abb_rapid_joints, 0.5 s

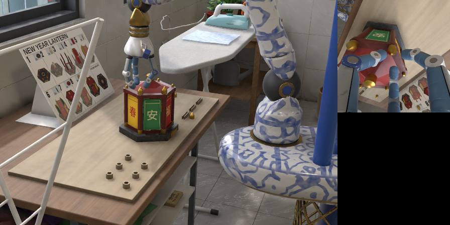R joints -14 15 -14 98 4 67 2, 493 12 201, 0 0 -100, 100 -7 0, 30, tips 0 -23 147, 20 12 147, -20 12 147. Torso joints 466. Base. Camera 187 1442 671, 14 -92 -36, -99 -16 3
MoveAbsJ [-13.6,15.0,-14.4,97.9,4.0,67.4,2.0], vmax, fine, tool0;
g_MoveTo 29.9;
Set_thumb [0.0,-22.6,146.7];
Set_index [20.2,11.7,146.6];
Set_middle [-19.6,11.7,146.7];
Set_torso [465.8];
Set_base [0.0,0.0,0.0];

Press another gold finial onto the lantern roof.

MoveAbsJ [-1.7,25.7,-17.7,80.0,8.0,75.5,-7.0], vmax, fine, tool0;
g_MoveTo 30.3;
Set_thumb [0.0,-22.2,146.5];
Set_index [20.9,12.2,146.4];
Set_middle [-20.1,12.0,146.6];
